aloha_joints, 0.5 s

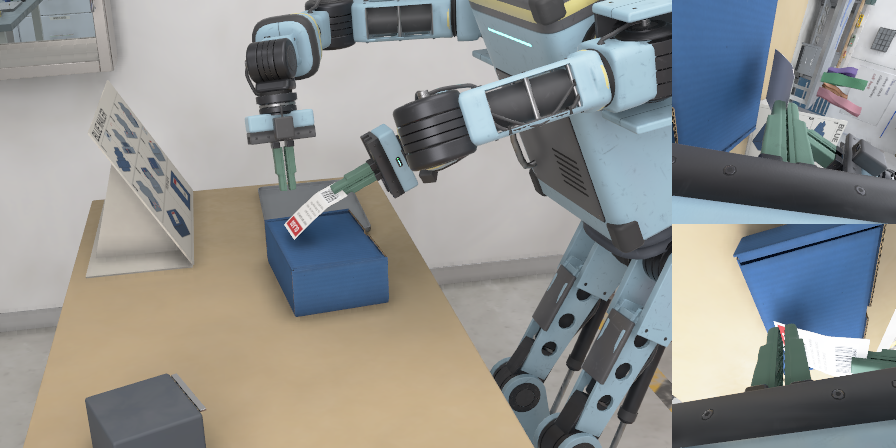R joints 110 27 -91 90 96 -75 -28, 527 -65 963, -1 26 -97, -100 0 1, 4. L joints 103 7 -111 123 13 -111 25, 450 -4 961, 92 1 -40, 40 0 92, 0. Torso joints 448. Base. Camera 809 1463 1487, -22 -91 -36, -97 25 -5
[1.803, 0.128, -1.933, 2.140, 0.218, -1.929, 0.438, 0.00, 1.917, 0.473, -1.584, 1.564, 1.670, -1.318, -0.492, 0.04, 0.448, 0.000, 0.000, 0.000]

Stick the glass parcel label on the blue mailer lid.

[1.762, 0.113, -1.975, 2.117, 0.175, -1.931, 0.463, 0.00, 1.895, 0.378, -1.619, 1.498, 1.647, -1.269, -0.465, 0.06, 0.447, 0.000, 0.000, 0.000]
